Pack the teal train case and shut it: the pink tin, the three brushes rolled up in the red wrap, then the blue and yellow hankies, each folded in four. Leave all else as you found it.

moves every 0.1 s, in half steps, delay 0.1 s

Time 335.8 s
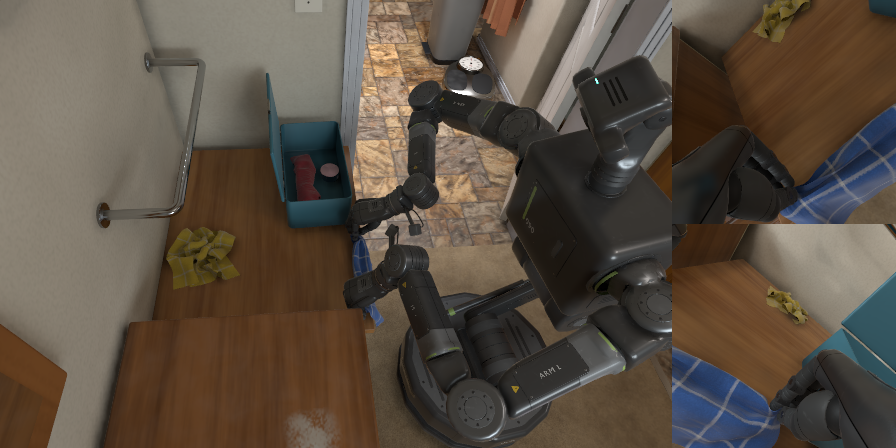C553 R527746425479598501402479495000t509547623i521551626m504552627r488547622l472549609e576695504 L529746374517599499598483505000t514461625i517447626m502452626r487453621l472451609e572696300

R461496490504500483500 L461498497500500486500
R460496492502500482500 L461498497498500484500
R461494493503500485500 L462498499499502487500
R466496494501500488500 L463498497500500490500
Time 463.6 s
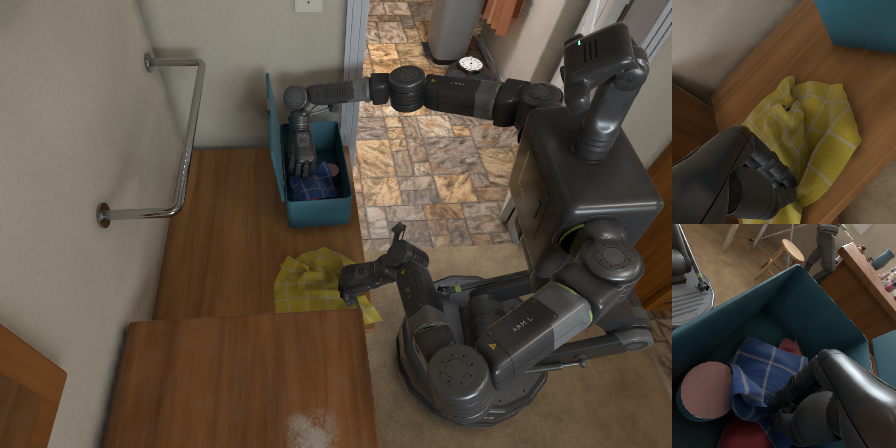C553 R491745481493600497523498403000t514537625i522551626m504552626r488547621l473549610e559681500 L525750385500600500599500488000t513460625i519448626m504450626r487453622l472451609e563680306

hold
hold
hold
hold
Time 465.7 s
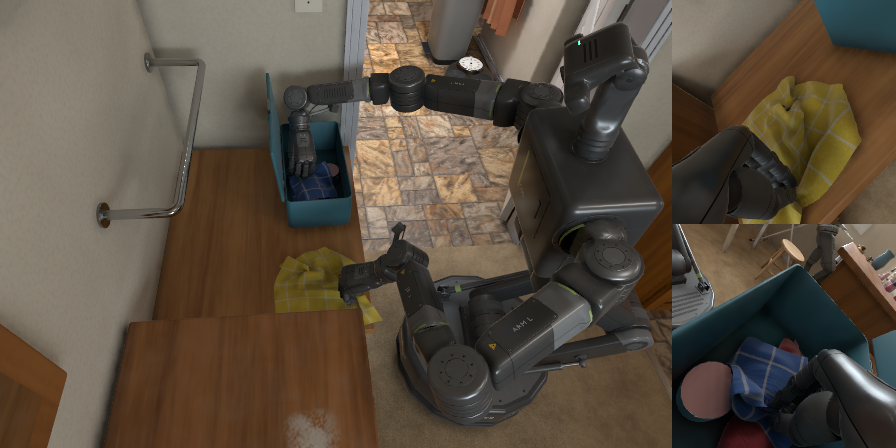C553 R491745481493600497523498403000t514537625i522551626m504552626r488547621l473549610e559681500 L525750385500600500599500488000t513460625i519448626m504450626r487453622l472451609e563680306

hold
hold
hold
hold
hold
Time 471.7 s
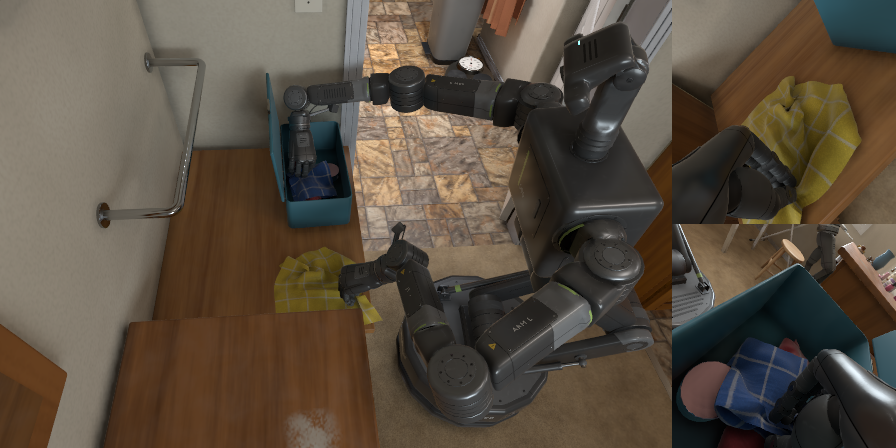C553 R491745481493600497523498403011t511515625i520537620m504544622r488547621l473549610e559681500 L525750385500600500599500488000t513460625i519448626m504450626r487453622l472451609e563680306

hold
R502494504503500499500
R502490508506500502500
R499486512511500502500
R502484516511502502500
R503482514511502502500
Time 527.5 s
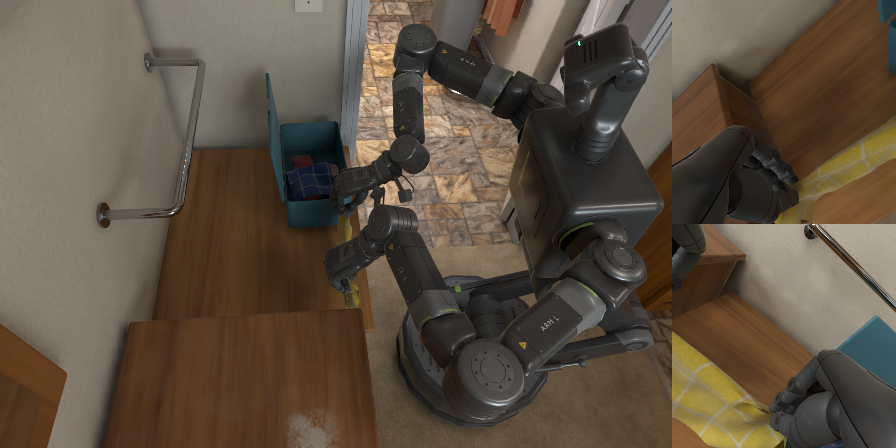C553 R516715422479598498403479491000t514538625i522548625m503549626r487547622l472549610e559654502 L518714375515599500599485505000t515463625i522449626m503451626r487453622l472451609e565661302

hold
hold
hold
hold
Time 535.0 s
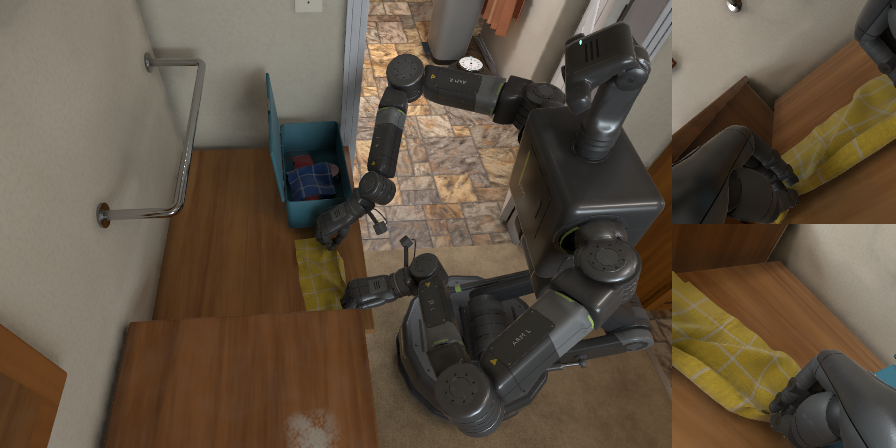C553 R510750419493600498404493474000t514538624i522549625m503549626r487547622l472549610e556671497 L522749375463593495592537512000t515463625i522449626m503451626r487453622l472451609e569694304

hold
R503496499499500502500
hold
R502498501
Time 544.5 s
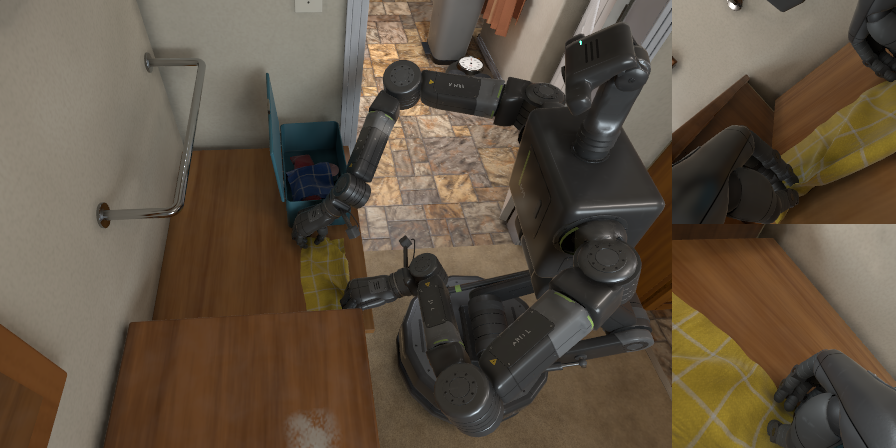C553 R496753423498600508402500478016t514530625i521562625m504560625r488559622l472562610e553671489 L522749375463593495592537513000t515463625i522449626m503451626r487453622l472451609e569694304

Rt501505500i500496500m500495500r500494500l500494500
Rt501506500i500496500m500495500r500494500l500494499
Rt500506500i500495500m500495500r500494499l500493499
Rt500507500i500495500m500495500r500495499l500494500
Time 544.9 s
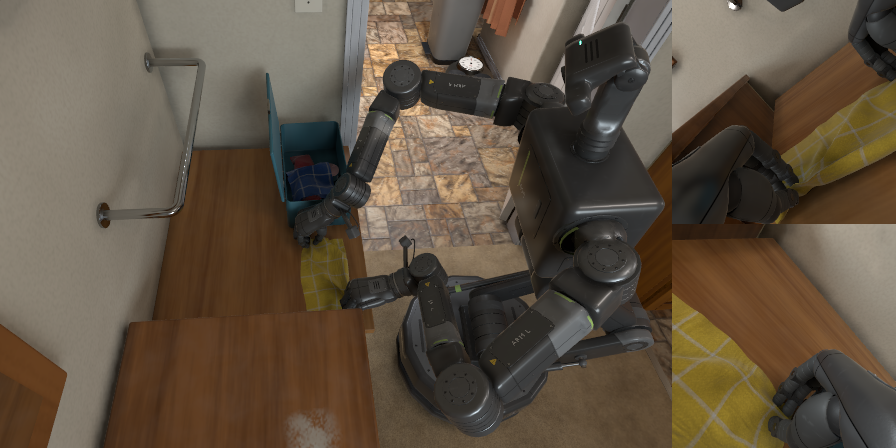C553 R496752423498600509402500478007t515534625i521558625m504554625r488551622l472554609e553671489 L522749375463593495592537513000t515463625i522449626m503451626r487453622l472451609e569694304

Rt500507500i500495500m500495500
Rt500508500i500495500m500494500r500498500
Rt501508499i500494499
Rt501504499i500493499
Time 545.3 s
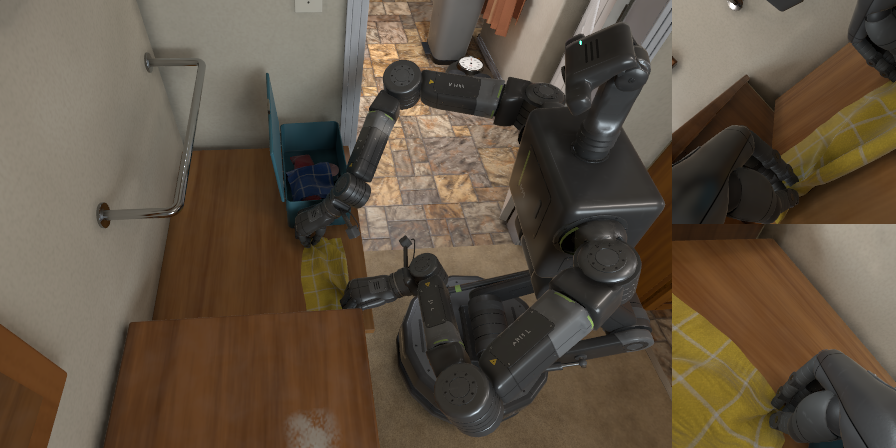C553 R496752423498600508402500478000t514538626i521554626m503550627r488547621l472549610e553670489 L522749375463593495592537513000t515463625i522449626m503451626r487453622l472451609e569694304

Rt501510497i500496499m501496498
Rt502520493i499491496m501494496
Rt503530488i498487494m501492495
Rt504533486i498485493m501490495
hold
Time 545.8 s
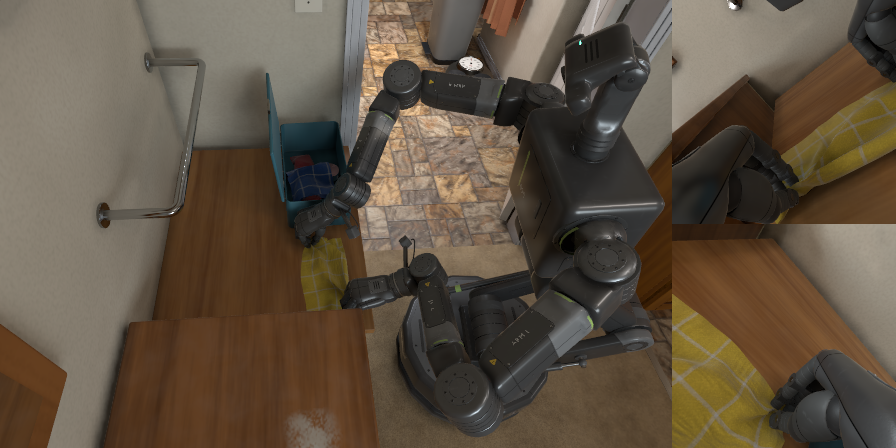C553 R496752423498600508402500478000t514538626i521553626m503550626r488547621l472549610e553670489 L522749375463593495592537513000t515463625i522449626m503451626r487453622l472451609e569694304

hold
R502498501
hold
R503498502
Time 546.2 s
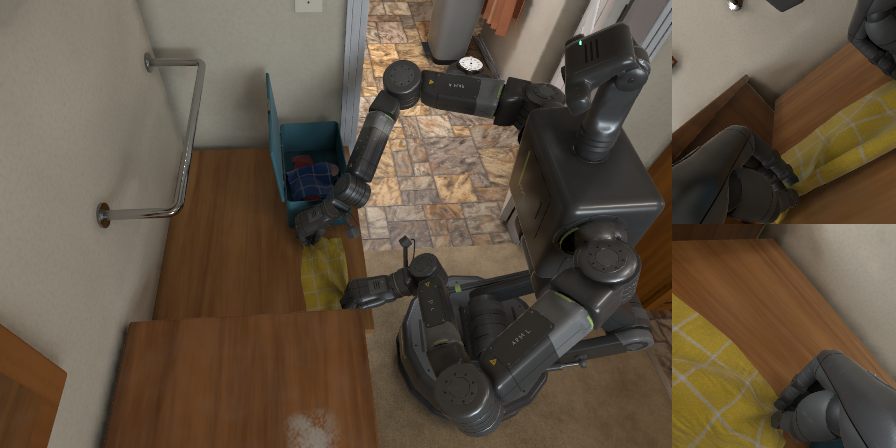C553 R496752423498600508402500478000t513539626i517553626m502549627r488547621l472549610e553670489 L522749375463593495592537513000t515463625i522449626m503451626r487453622l472451609e569694304

R503496502
R503490499
R503486499
R501484498
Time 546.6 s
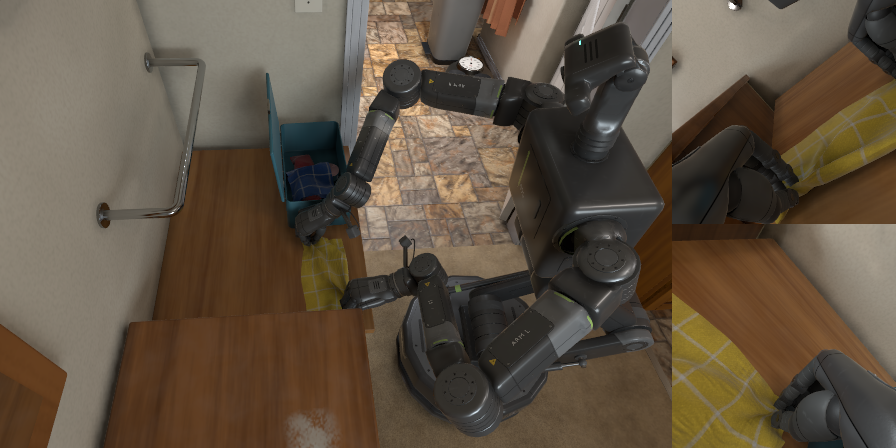C553 R496752423498600509402500478000t513539626i517553626m502550627r488547621l472549610e553670489 L522749375463593495592537513000t515463625i522449626m503451626r487453622l472451609e569694304

R503482499
R505478496
R509474497498502499500
R512470493
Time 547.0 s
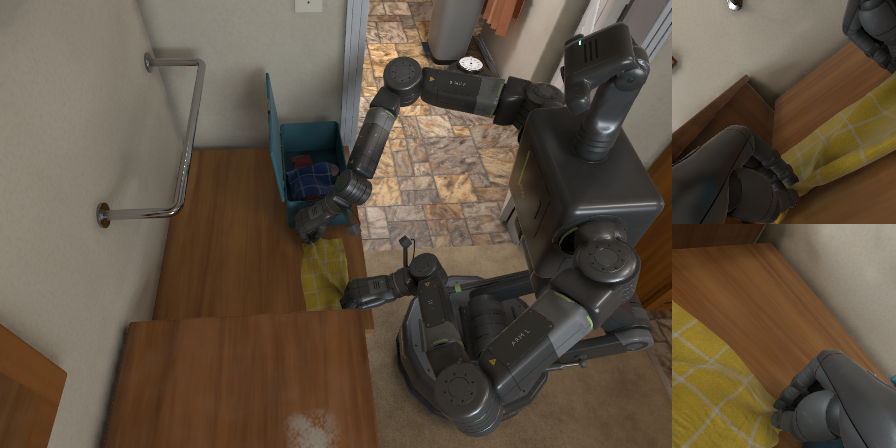C553 R497748422498600509402500478000t513539626i517553626m502550627r488547621l472549610e553668490 L522749375463593495592537513000t514463625i522449626m503451626r487453622l472451609e569694304

R512468493498504499500
R512470493
R511476495498502499500
R509482497498502499500e499486497
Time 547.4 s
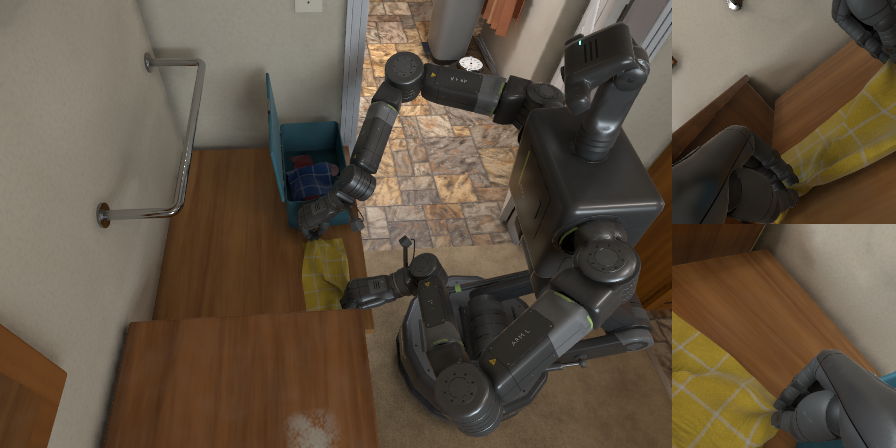C553 R499742421499600507402500480000t513539626i517553626m502550627r488547621l472549610e553665491 L522749375463593495592537513000t514463625i522449626m503451626r487453622l472451609e569694304

R507488497
hold
hold
hold
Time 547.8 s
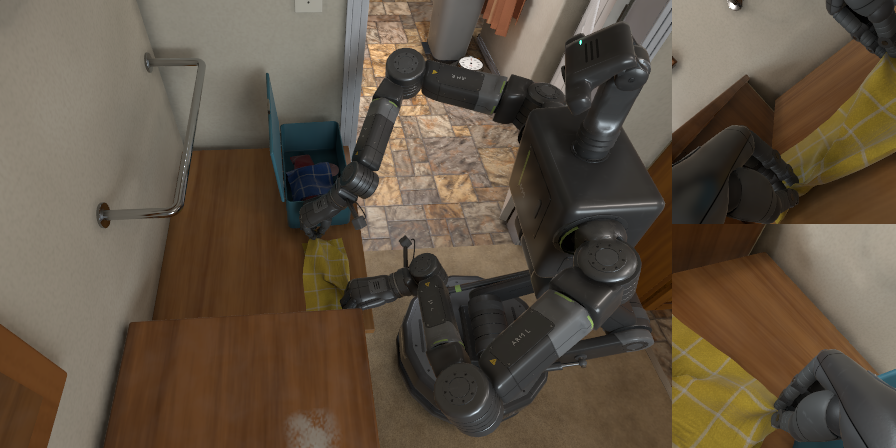C553 R500740420499600507402501481000t513539626i517553626m502550627r488547621l472549610e553663491 L522749375463593495592537513000t514463625i522449626m503451626r487453622l472451609e569694304

hold
R511486498499500504500
R522476496498500506500
R529468496496500509500
R533466494494500508500
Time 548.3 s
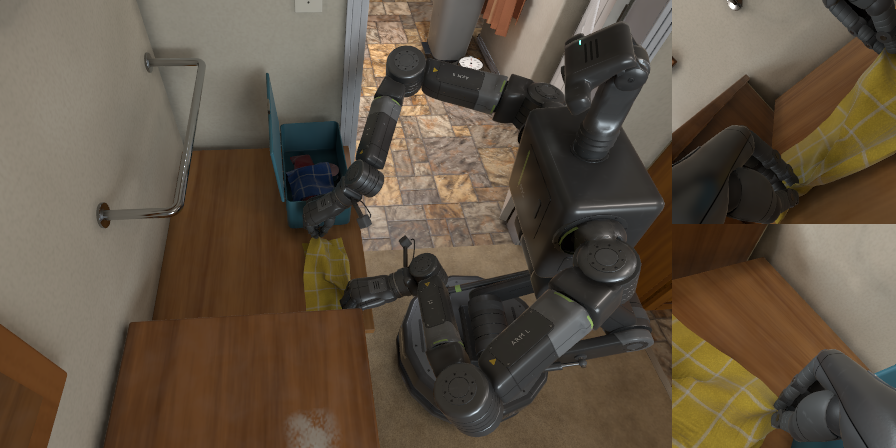C553 R502737420496600506402498481000t513539626i517553626m502550627r488547621l472549610e554662492 L522749375463593495592537513000t514463625i522449626m503451626r487453622l472451609e569694304

R535470495493500510500
R537476491495500511500
R542488495495500511500e505502513
R545496494494500513500e503506509
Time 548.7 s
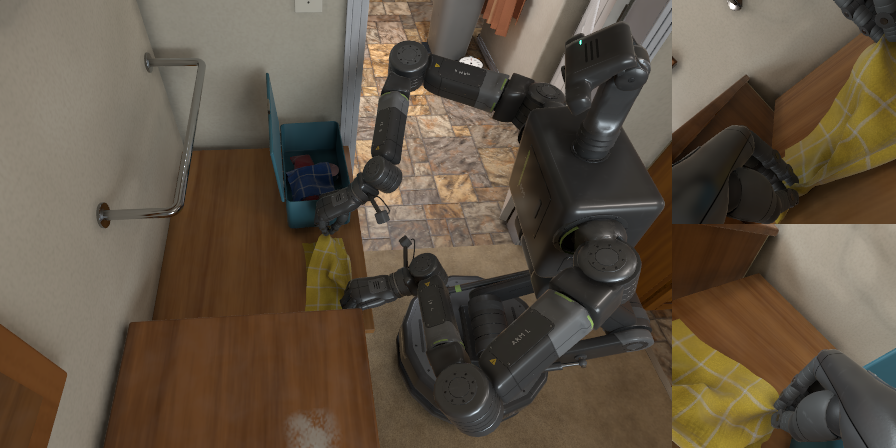C553 R509732418489599502402489481000t513539626i517553626m502550627r488547621l472549610e555661496 L522749375463593495592537513000t514463625i522449626m503451626r487453622l472451609e569694304

R549500495494500513500
R549500495494498513500
R544500496495498511500
R536500498496500509500
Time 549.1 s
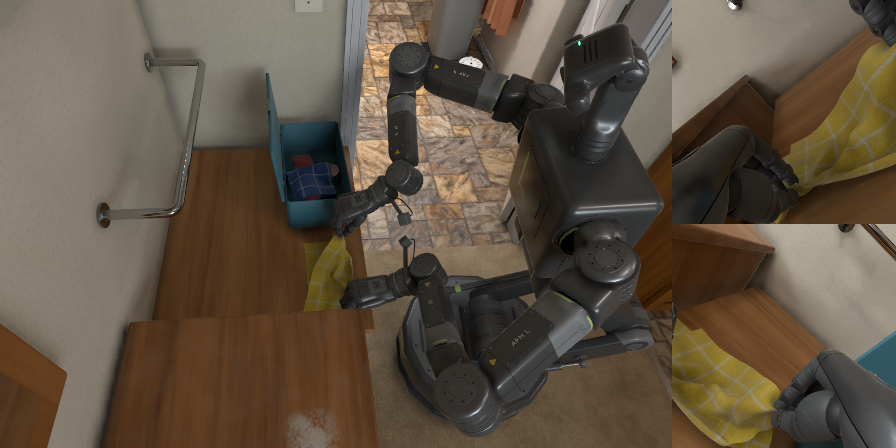C553 R518732417479598497404479481000t513539626i517553626m502550627r488547621l472549610e556664498 L522749375463593495592537513000t514463625i522449626m503451626r487453622l472451609e569694304

R520498499498500506500
hold
R503500499
hold
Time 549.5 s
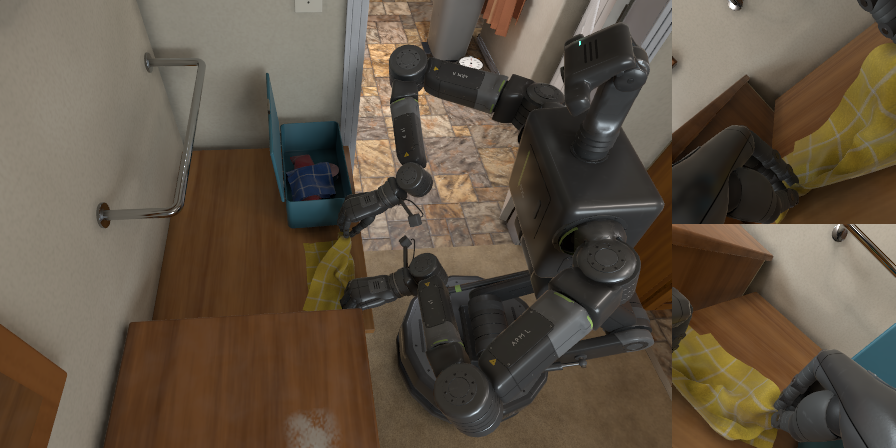C553 R522732416476597496405476482000t513539626i517553626m502550627r488547621l472549610e556666498 L522749375463593495592537513000t514463625i522449626m503451626r487453622l472451609e569694304

hold
hold
R510498507499500497500
R518500512500500493500
R526500518501500491500e507488514
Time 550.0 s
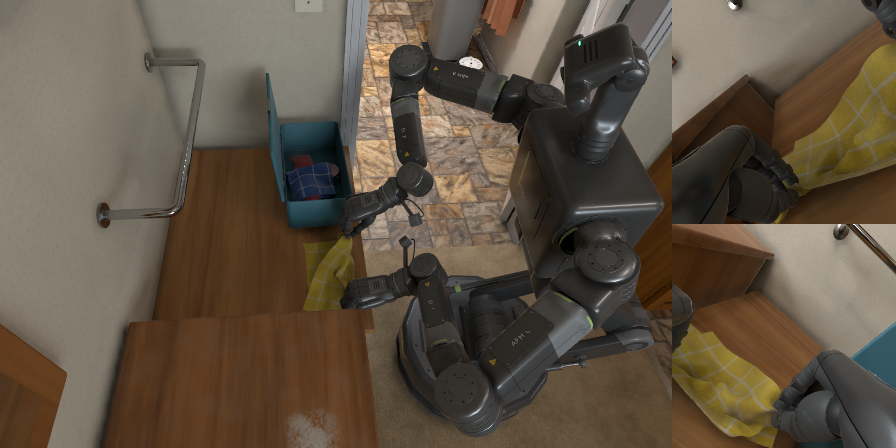C553 R523732417478597496404477481000t513539626i517553626m502550627r488547621l472549610e557666499 L522749375463593495592537513000t514463625i522449626m503451626r487453622l472451609e569694304

R530500520501500491500
R531502519502500489500
R529504517502500489500
R530506513502500489500
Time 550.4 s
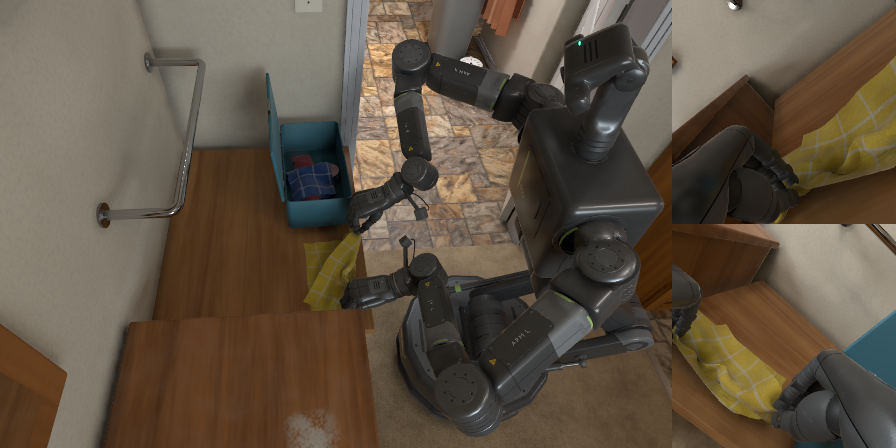C553 R529733421485599497403484481000t513539626i517553626m502550627r488547621l472549610e558664502 L522749375463593495592537513000t514463625i522449626m503451626r487453622l472451609e569694304

R529512510502500489500
R529518507502500487500
R527520506502500489500
R524518504501500491500e499502497
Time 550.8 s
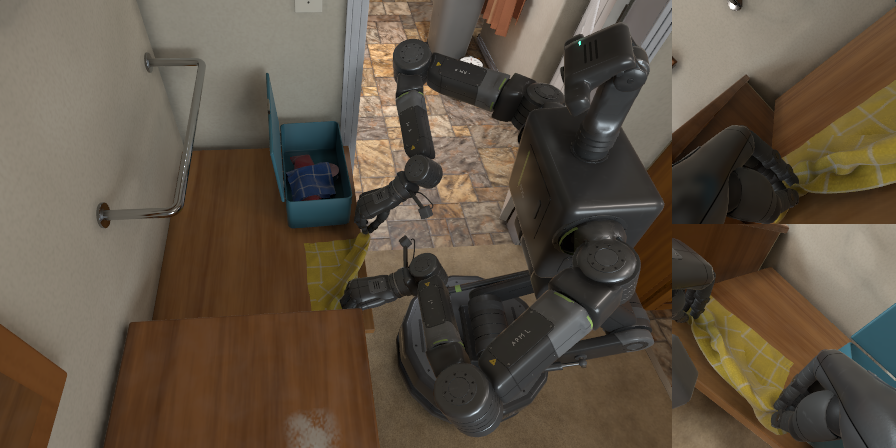C553 R535736423493600498402493481000t513539626i517553626m502550627r488547621l472549610e559665504 L522749375463593495592537513000t514463625i522449626m503451626r487453622l472451609e569694304

R519514504502500494500
R511506502501500496500
R506502502
hold
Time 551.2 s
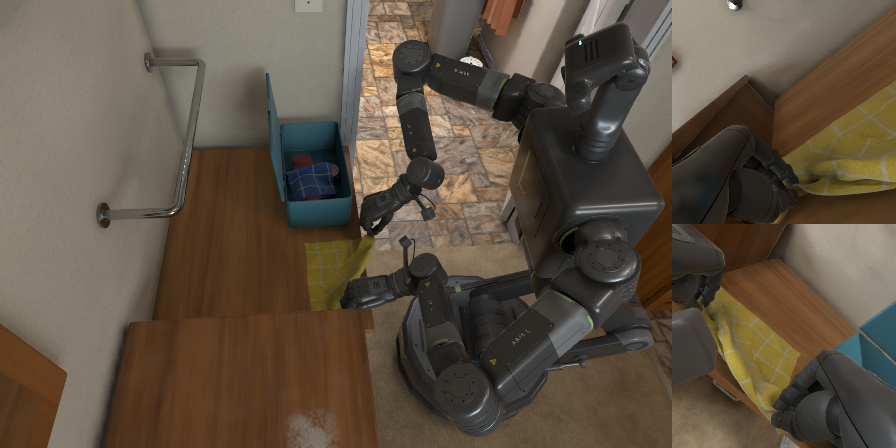C553 R538739423497600499402496481000t513539626i517553626m502550627r488547621l472549610e559666504 L522749375463593495592537513000t514463625i522449626m503451626r487453622l472451609e569694304

hold
R493492500501500498500
R482484502
R472478503499500497500
R469478503499500497500
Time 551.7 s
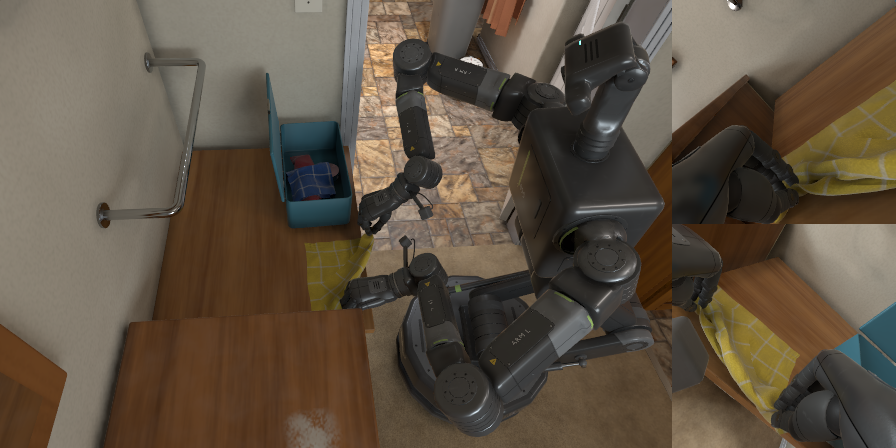C553 R536738424498600499402498481000t513539626i517553626m502550627r488547621l472549610e559664504 L522749375463593495592537513000t514463625i522449626m503451626r487453622l472451609e569694304

R467480502502500497500
R468486500
R470492499501500498500
R471498500501502498500
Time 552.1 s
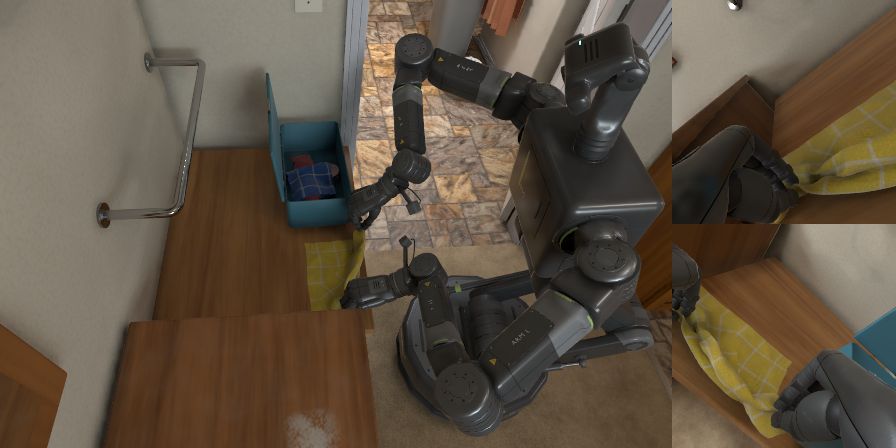C553 R529734424500600500402500481000t513539626i517553626m502550627r488547621l472549610e560661504 L522749375463593495592537513000t514463625i522449626m503451626r487453622l472451609e569694304

R472500498504502498500e491490484
R472502498506502499500
R471504497506502499500
R471506497504504498500
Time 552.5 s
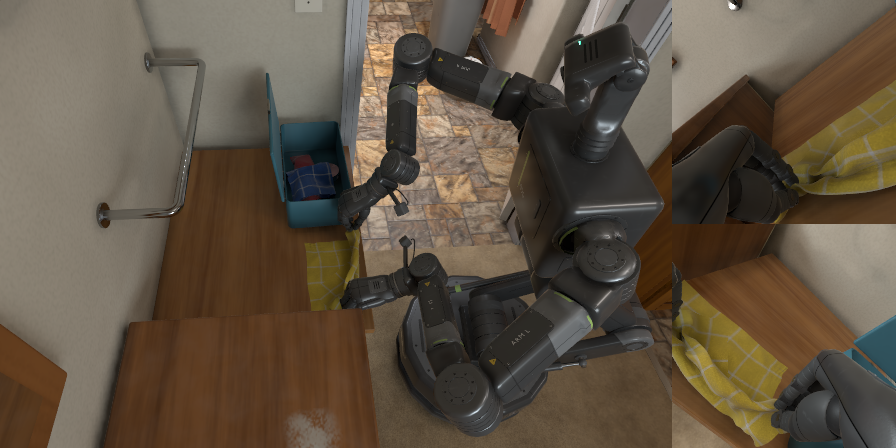C553 R523735424501600503402502482000t513539626i517553626m502550627r488547621l472549610e558660502 L522749375463593495592537513000t514463625i522449626m503451626r487453622l472451609e569694304

R472506498503502499500
R472506498503502499500
R471510500503504499500
R471512497503504499500
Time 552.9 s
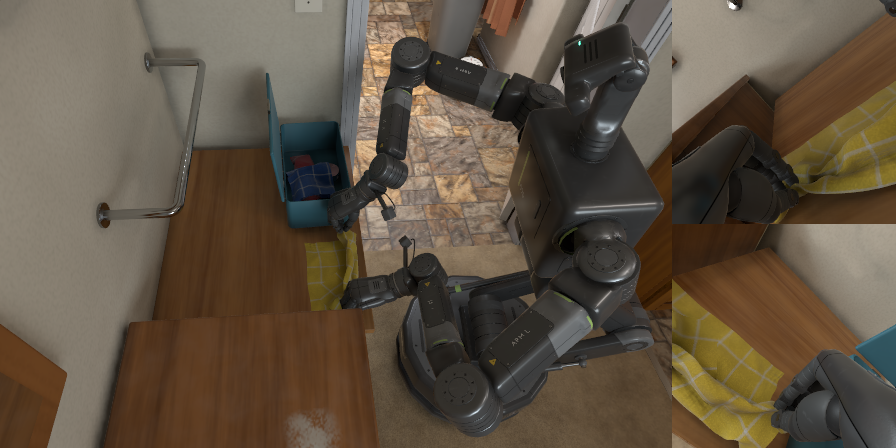C553 R517736423503600505401504484000t513539626i517553626m502550627r488547621l472549610e557661498 L522749375463593495592537513000t514463625i522449626m503451626r487453622l472451609e569694304

R472516495503504499500
R472518495e490506476
R473522494501502498500
R475524495501502498500
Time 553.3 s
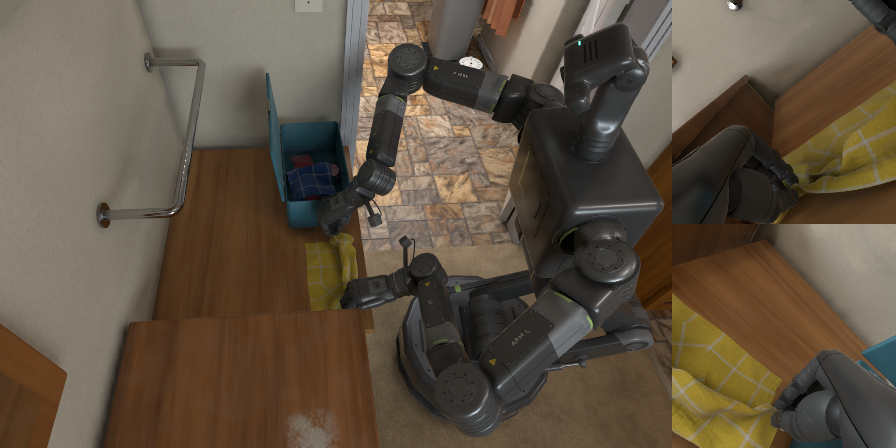C553 R511740422504600507401505487000t513539626i517553626m502550627r488547621l472549610e555663494 L522749375463593495592537513000t514463625i522449626m503451626r487453622l472451609e569694304

R475528495500504500500
R476530496
R481528496
R485524497502502501500
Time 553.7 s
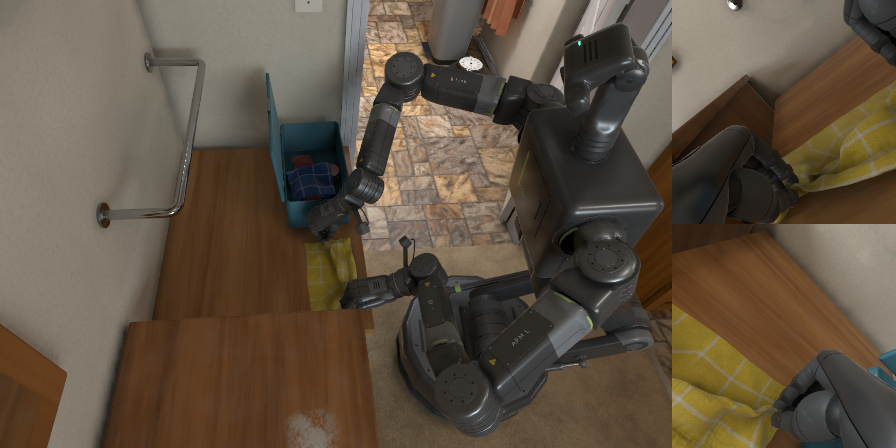C553 R505746421505600507401506489000t513539626i517553626m502550627r488547621l472549610e553666490 L522749375463593495592537513000t514463625i522449626m503451626r487453622l472451609e569694304

R492514497
hold
R502498501
hold
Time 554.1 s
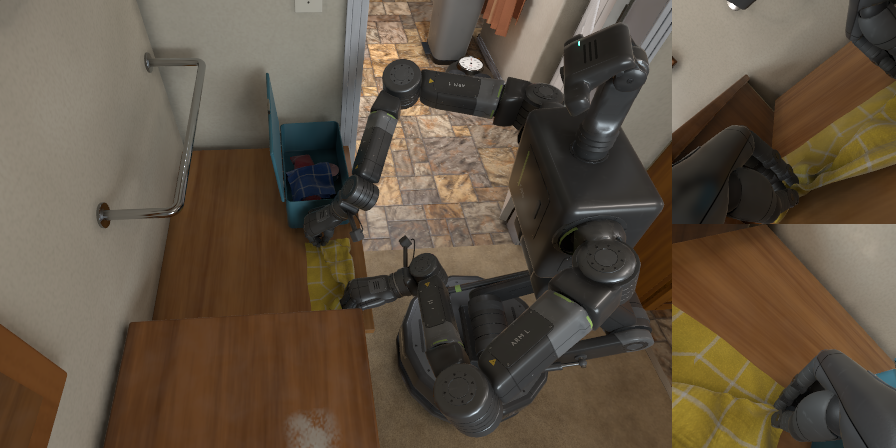C553 R503750421505600508401505490000t513539626i517553626m502550627r488547621l472549610e552669488 L522749375463593495592537513000t514463625i522449626m503451626r487453622l472451609e569694304

hold
R503490502497500508500
R506484502496500517500
R509478504495498521500
R512478503496498524500e508498520
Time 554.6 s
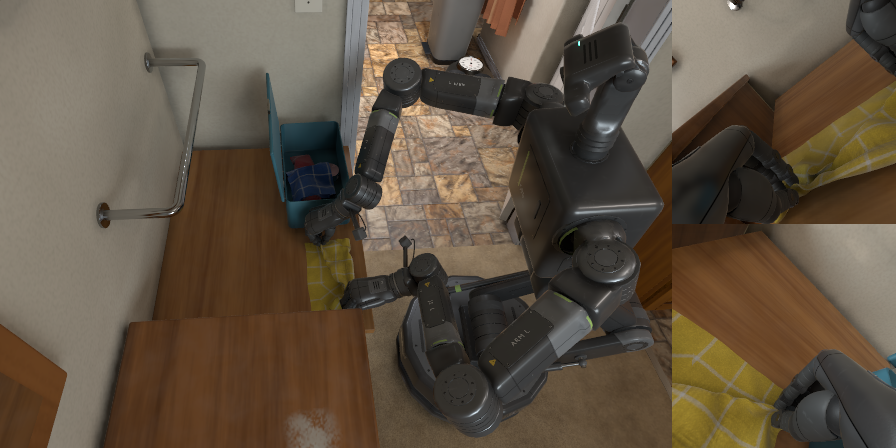C553 R503748421499600507401500490000t513539626i517553626m502550627r488547621l472549610e553669490 L522749375463593495592537513000t514463625i522449626m503451626r487453622l472451609e569694304

R509480504494498527500e508502517
R509488501494498527500
R505502503495500528500
R502512501495500528500
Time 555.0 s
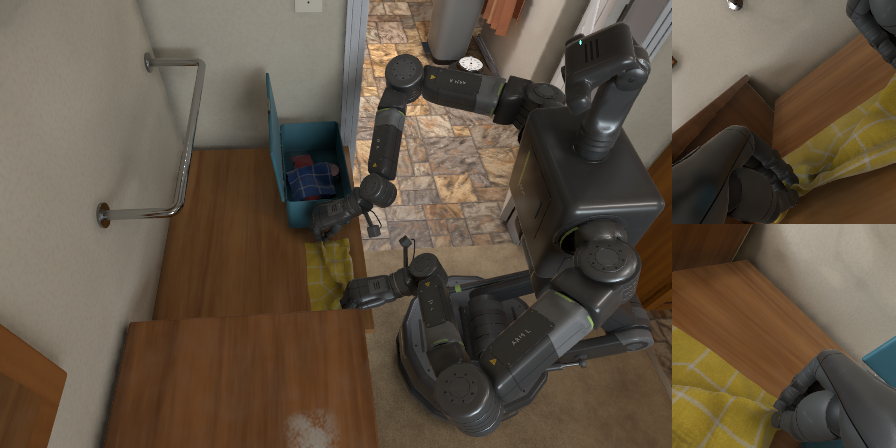C553 R504745421481598503402481488000t513539626i517553626m502550627r488547621l472549610e555670494 L522749375463593495592537513000t514463625i522449626m503451626r487453622l472451609e569694304

R500520500496500527500
R500520500497500522500
R500512500498500513500
hold
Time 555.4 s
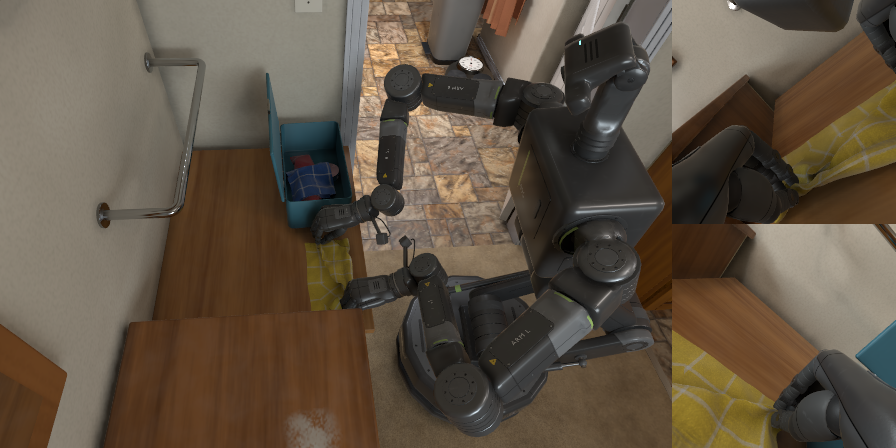C553 R503748421463593500408463489000t513539626i517553626m502550627r488547621l472549610e556678494 L522749375463593495592537513000t514463625i522449626m503451626r487453622l472451609e569694304

R500498500501500503500
hold
hold
Rt505531487m503490495
